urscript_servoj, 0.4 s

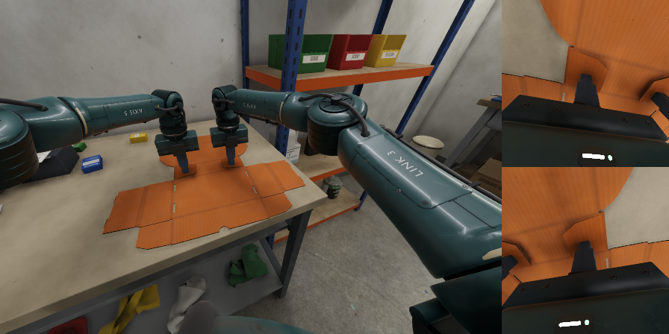R joints 100 3 -109 40 -70 86 -150, 613 -72 871, 0 0 -100, 8 -100 0, 0. L joints 104 5 -118 47 -62 81 -138, 604 80 871, 1 1 -100, 9 -100 -1, 0. Torso joints 271. Base. Camera 112 -20 1214, 78 -19 -59, -24 -97 0
servoj([1.7398, 0.0512, -1.9000, 0.6939, -1.2193, 1.5045, -2.6199]) # right
rq_move(255) # right
servoj([1.8215, 0.0922, -2.0611, 0.8269, -1.0780, 1.4128, -2.4151]) # left
rq_move(255) # left
set_torso([0.271])
set_base([0.000, 0.000, 0.0000])

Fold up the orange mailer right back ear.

servoj([1.7843, 0.1256, -1.8925, 0.7369, -1.2167, 1.5409, -2.6514]) # right
servoj([1.8865, 0.1688, -2.0752, 0.9050, -1.0525, 1.4327, -2.4336]) # left
